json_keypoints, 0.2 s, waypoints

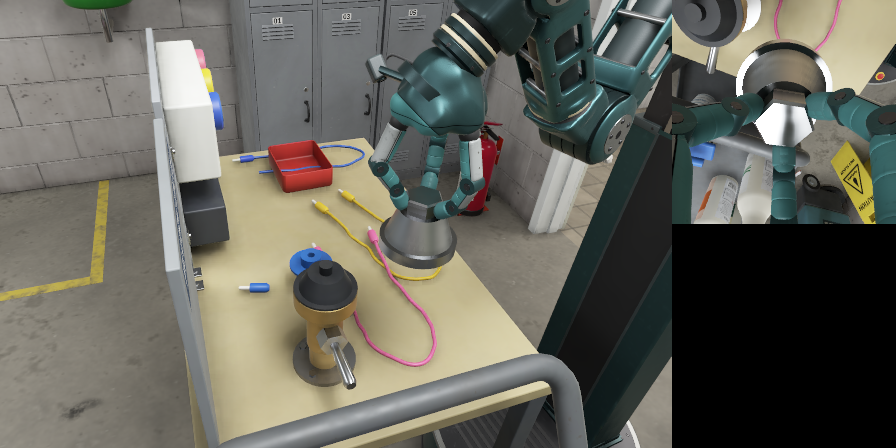R 504 69 280, 1 0 -100, -98 20 -1, 34, tips 0 -25 151, 22 13 151, -22 13 152. Camera 782 454 583, -32 -73 -60, -92 39 3
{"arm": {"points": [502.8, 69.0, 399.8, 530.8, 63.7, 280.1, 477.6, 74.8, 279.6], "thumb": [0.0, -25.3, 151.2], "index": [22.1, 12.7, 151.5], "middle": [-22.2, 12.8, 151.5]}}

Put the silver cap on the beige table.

{"arm": {"points": [452.8, 85.3, 397.0, 472.3, 82.1, 277.0, 433.6, 88.7, 277.0], "thumb": [0.0, -9.0, 144.1], "index": [-0.2, 0.4, 139.6], "middle": [0.2, -0.1, 139.2]}}
